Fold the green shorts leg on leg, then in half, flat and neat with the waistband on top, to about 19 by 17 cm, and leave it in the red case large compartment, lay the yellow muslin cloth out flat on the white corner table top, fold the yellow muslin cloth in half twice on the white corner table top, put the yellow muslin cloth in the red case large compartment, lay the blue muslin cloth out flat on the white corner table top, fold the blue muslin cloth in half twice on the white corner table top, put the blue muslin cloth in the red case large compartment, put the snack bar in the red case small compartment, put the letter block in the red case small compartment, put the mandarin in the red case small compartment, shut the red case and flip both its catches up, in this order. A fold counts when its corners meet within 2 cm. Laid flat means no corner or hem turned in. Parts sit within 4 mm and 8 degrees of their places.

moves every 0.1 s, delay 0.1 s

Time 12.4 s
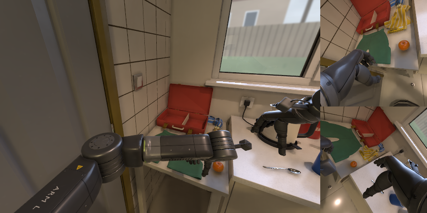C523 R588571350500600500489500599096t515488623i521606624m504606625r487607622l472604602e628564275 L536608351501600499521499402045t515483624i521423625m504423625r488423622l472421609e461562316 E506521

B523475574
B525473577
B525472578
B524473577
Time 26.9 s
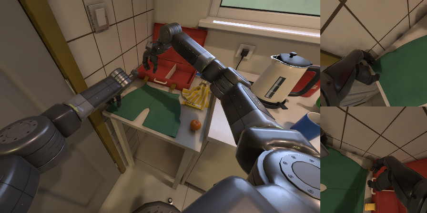C546 R494592413500600500427500568032t515524624i524570625m506570626r490540566l479539560e564565343 L449620374500600500584500446032t515476624i524430626m506429625r490460567l479461560e440564286 E470544

R497503502
R497503501 L499501499
R498502502 L498500499
R498503502500499500500 L498501499
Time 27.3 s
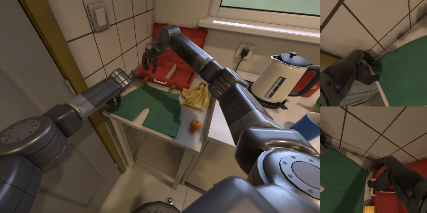C546 R493594414500600500426500568032t515524624i524570625m506570626r490540566l479539560e562566343 L449621375500600500585500447032t515476624i524430626m506429625r490460567l479461560e441565286 E470544

R497502502 L498500498
R496503501 L498501498
R497502501
hold
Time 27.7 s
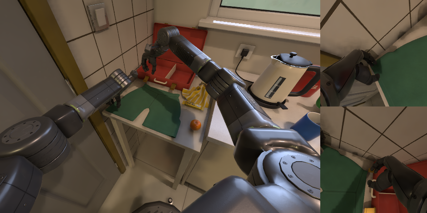C546 R492595415500600500426500567032t515524624i524570625m506570626r490540566l479539560e560566343 L448622375500600500585500447032t515476624i524430626m506429625r490460567l479461560e441565286 E470544

hold
hold
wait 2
L498499499
L496500500
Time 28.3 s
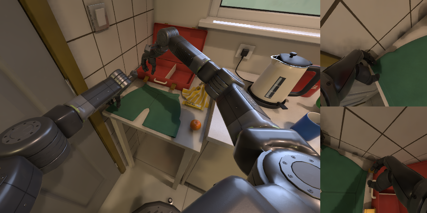C546 R492596415500600500426500567032t515524624i524570625m506570626r490540566l479539560e560566343 L448622375500600500585500447032t515476624i524430626m506429625r490460567l479461560e441565286 E470544

L495501501
L495502501
L495502500
L495502500
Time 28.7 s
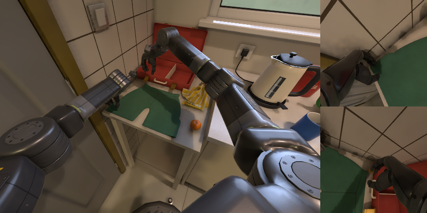C546 R492596415500600500426500567032t515524624i524570625m506570626r490540566l479539560e560566343 L446623376500600500585500447032t515476624i524430626m506429625r490460567l479461560e442565286 E470544

L496502500
L498502499
L499503499
L499503499
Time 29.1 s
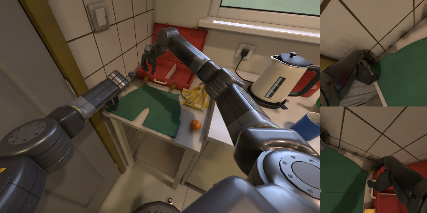C546 R492596415500600500426500567032t515524624i524570625m506570626r490540566l479539560e560566343 L445625376500600500585500447032t515476624i524430626m506429625r490460567l479461560e443566286 E470544

L499503498
L499503498
L499504498
L499504498
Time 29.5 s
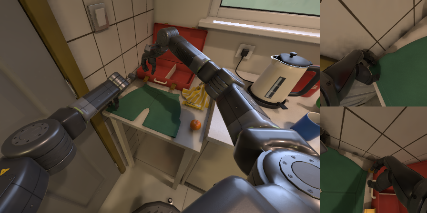C546 R492596415500600500426500567032t515524624i524570625m506570626r490540566l479539560e560566343 L445627377500600500585500447032t515476624i524430626m506429625r490460567l479461560e444567286 E470544

L499505498
L499505498
L500503498
L500500498
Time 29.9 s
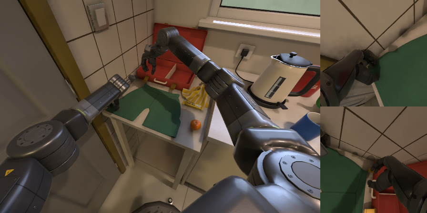C546 R492596415500600500426500567032t515524624i524570625m506570626r490540566l479539560e560566343 L444629377500600500585500447032t515476624i524430626m506429625r490460567l479461560e445568286 E470544

hold
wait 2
L500500498
L499501498
L500502498
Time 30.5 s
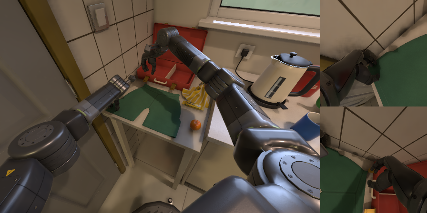C546 R492596415500600500426500567032t515524624i524570625m506570626r490540566l479539560e560566343 L444629377500600500585500447032t515476624i524430626m506430625r490460567l479461560e446569286 E470544

hold
L500502497500499500500
L500499498500500500500
Li500500499
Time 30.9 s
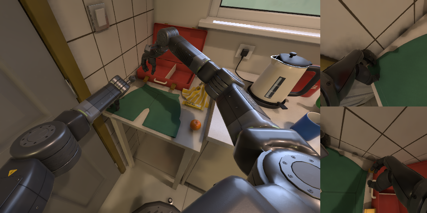C546 R492596415500600500426500567032t515524624i524570625m506570626r490540566l479539560e560566343 L444629377500600500585501447032t515476624i524430626m506430625r490460567l479461560e446569287 E470544

hold
hold
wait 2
Li500500501
L499500497t500501501
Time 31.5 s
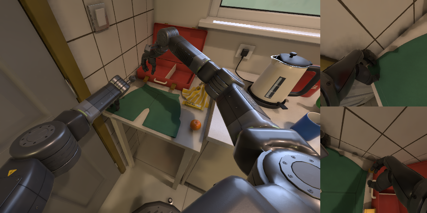C546 R492596415500600500426500567032t515524624i524570625m506570626r490540566l479539560e560566343 L445629377500600500585500447032t515476624i524430625m506430625r490460567l479461560e446569286 E470544

L499501497
hold
L500502498m501500500
hold
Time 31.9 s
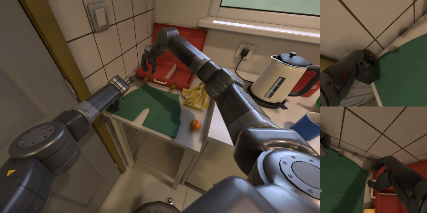C546 R492596415500600500426500567032t515524624i524570625m506570626r490540566l479539560e560566343 L444630377500600500585500447031t515476625i524430626m506430625r490460567l479461560e446569286 E470544

hold
Lt500501500
Lt500496500i500502500m499501500r500500499
L500503497t501491498i500504499m499504499r500500498l500500498
Lt501486496i500507498m499506498r500500497
L499502497t501487497r500500497l501500497
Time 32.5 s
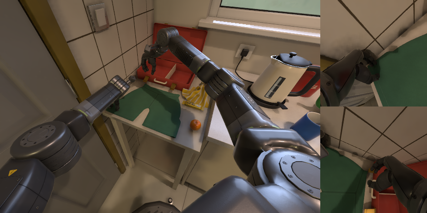C546 R492596415500600500426500567032t515524624i524570625m506570626r490540566l479539560e560566344 L445630377500600500585500447021t516470623i524434625m506433624r490460565l479461558e446569287 E470544

Lt501485495i499508498m500506498r500500497
Lt502482493i498510497m500509497r500500497l501500498
L500501497t501487495i499508498m500507498r500500497l500500498
L500501497t500496500i500504500m500503500r500500497l500500498
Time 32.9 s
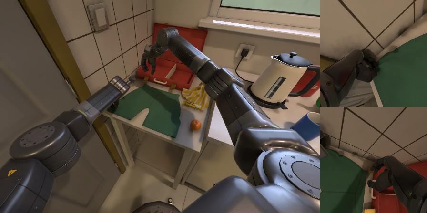C546 R492596415500600500426500567032t515524624i524570625m506570626r490540566l479539560e560566343 L444630377500600500585500447000t517454618i522441623m506442621r490460562l479461556e446569286 E470544

Lt500502502i500502501m500499502r500500497l500500498
L500502498t499505503i500501501m500498502r500499497l500499498
Lt499505503l500499498
Lt499505502m500499501
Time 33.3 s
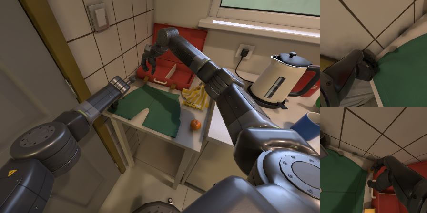C546 R492596415500600500426500567032t515524624i524570625m506570626r490540566l479539560e560566344 L444630377499600501585501447001t516458621i523442624m506441623r490459558l479460553e446569287 E470544

Lt500504501i500499501m500499501
Lt500507501i501497501m500498501r500500503l500500502
Lt499508503i501497502m500498502r500501509l500501507
Li501496502m500497502
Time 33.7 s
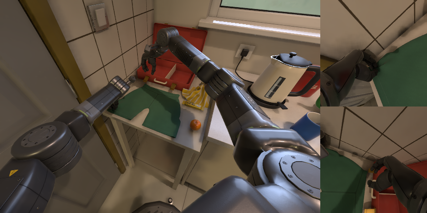C546 R492596415500600500426500567032t515524624i524570625m506570626r490540566l479539560e560566344 L444630377499600501585501447005t516462622i523442624m506441624r490459559l478460554e446569287 E470544

Lt500499500i500498500m500500501r500500504
L500503497t501493498i500502499m500503499r500500498l500500498
L500502497t502483493i499508497m500508496
Lt504472486i498514495m499514493r500500497l501499497
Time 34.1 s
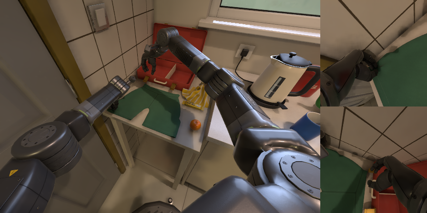C546 R492596416500600500426500567032t515524624i524570625m506570626r490540566l479539560e560566344 L444630377500600500585501447000t516456621i523443624m506444623r491460564l478461557e446569287 E470544

Lt504470482i497516493m499514492r500500497l501499498
L501502497i497516493l501499498
Li497517493m501513493r500500497l500500498
Ll500500498
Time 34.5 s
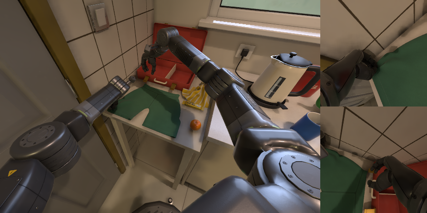C546 R492595415500600500426500567032t515524624i524570625m506570626r490540566l479539560e560566343 L444630377500600501585501447000t515452620i522444624m504446622r491460561l479460554e446569286 E470544

Lt505473483i499518492m500513493r500500497l500500498
Li500519492r499499498l500499498
Lm497512494
Lt502475485r500499499l500499499
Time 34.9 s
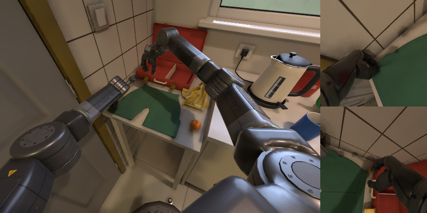C546 R492596415500600500426500567032t515524624i524570625m506570626r490540566l479539560e560566343 L444630377500600500585500447000t518448618i527448623m508449622r490459558l479459552e446569286 E470544

Lt502475485i493513494m497513493r500499499
L500499498500500500500t497512506i496497503m498498504r500501509l500502508
Lt497510507i497499503m500499504
Lt498513507i498499502m501497504
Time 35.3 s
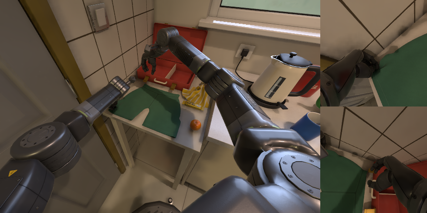C546 R492596415500600500426500567032t515524624i524570625m506570626r490540566l479539560e560566343 L444630377500600500585500447000t516444619i525451624m505453622r490460562l478460556e446569286 E470544

Lt499508505i499503500m501500502
L498501498t500503500i498504498m500501499r500499500l501500500
Lt501487492i495512495m499508495r500500497l501500498
Lt503473481i493519490m498514490
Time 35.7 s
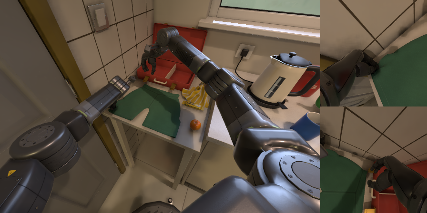C546 R492596415500600500426500567032t515524624i524570625m506570626r490540566l479539560e560566344 L444630377500600501585501447000t517445621i525450625m506454623r490460566l479461559e446569287 E470544

Lt503472481i492520490m498514491r500500497l501500497
Lm499510494r500500497
Lr500500497l500500498
Lr500500497l500500498
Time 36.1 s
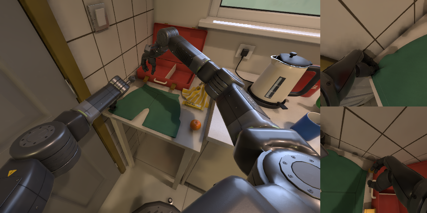C546 R492596415500600500426500567032t515524624i524570625m506570626r490540566l479539560e560566343 L444630377500600501585501447000t515443620i524453624m505459620r490460562l479461556e446569286 E470544

L500500497r500500497l500500498
L500499497501500500500r500499497l500499498
L500497496l500499498
L500495496502500499500r500499498l500499498
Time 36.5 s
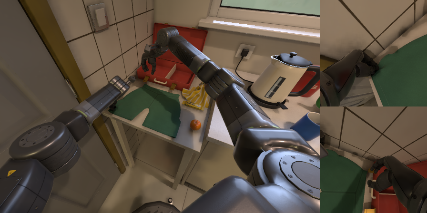C546 R492596415500600500426500567032t515524624i524570625m506570626r490540566l479539560e560566343 L444630376500600501585501447000t515443620i524453624m505459620r490459558l479460553e444569286 E470544

L501492497504500499500r500499498
L501491497504500499500l500499499
L501491496504500499500r499499499l500499499
L501491496504500499500r499498499
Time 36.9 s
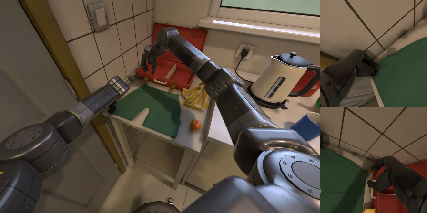C546 R492596415500600500426500567032t515524624i524570625m506570626r490540566l479539560e560566343 L445627376501600506585502447000t515443620i524453624m505459620r490459556l478459551e438569285 E470544

L501491496504500499500
L500493497503500499500
L500495497
hold
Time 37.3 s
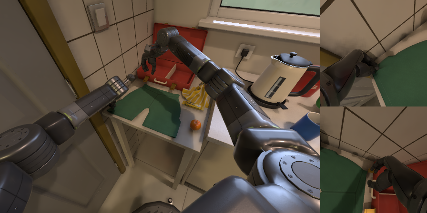C546 R492596415500600500426500567032t515524624i524570625m506570626r490540566l479539560e560566343 L445625375502599510585504447000t515443620i524453624m505459620r490457556l478458551e433569284 E470544

Lt502490494i496508496m500501500r500500501
Lt501494497i497506496m500498500r500499498l500499499
Lt500498499i499505497m500497501l500499498
Lt500497498m499497501
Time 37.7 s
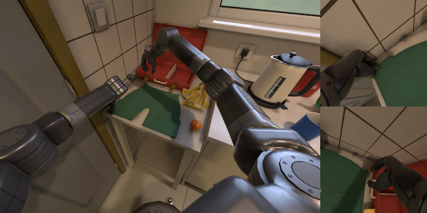C546 R492596415500600500426500567032t515524624i524570625m506570626r490540566l479539560e560566343 L445625375502599510585504447000t515444620i524452624m505458619r490457555l478457550e433568284 E470544

Lt499503501i500502500m499495503r500499498
L500499499499500500500t498507502i500499501m500493504r500500499
L500499501497500500500t498521504i502488502m499483505r500501503l501502503
L500498502496500501500t497532505i502478502m499471505r500503510l501503508
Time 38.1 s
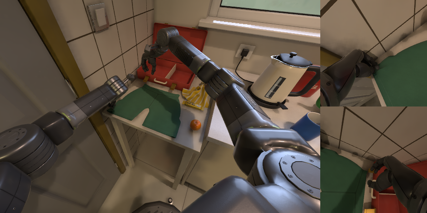C546 R492596415500600500426500567032t515524624i524570625m506570626r490540566l479539560e560566343 L445625375502600509585503447000t516445619i526450625m505457620r490457553l478457549e435568284 E470544

L500498501496500501500t496537505i502476502m499471505
L501498500495500501500t498527502i501482500m501479502
L501499500495500501500i499492499r500500502l500500502
L500499500497500501500t501504500i497497499r500500502l500500502
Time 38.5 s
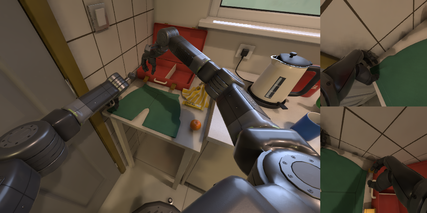C546 R492596415500600500426500567032t515524624i524570625m506570626r490540566l479539560e560566343 L445624376501600502585500447040t513481624i528425626m504425625r490459563l478460557e442567286 E470544

Lm501499500r500500502
Lr500500502
L499498498500500500500t501500500i499500500l501500501
hold
